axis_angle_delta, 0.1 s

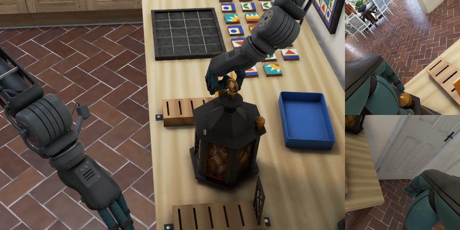R 265 -260 1005, 1 0 -100, 99 17 1, 96, tips 15 -12 123, 21 106 124, 4 106 125, -13 107 122. L 149 175 996, 1 -1 -100, 68 73 0, 22, tips 15 -21 124, 15 -73 125, 6 -44 71, -10 -40 64. Base. Camera 733 -498 1752, -55 47 -69, 65 76 0

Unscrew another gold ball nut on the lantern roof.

right position: 0.0 0.0 0.0
left position: -0.1 0.1 0.0; rotation: -0.67 -0.72 -0.19 5.3; gripper: 2.2; thumb: 0.0 0.1 0.0; index: 0.0 0.1 0.0; middle: 0.0 0.0 0.3; ring: 0.0 0.0 0.1
base: 0.0 0.0 0.0
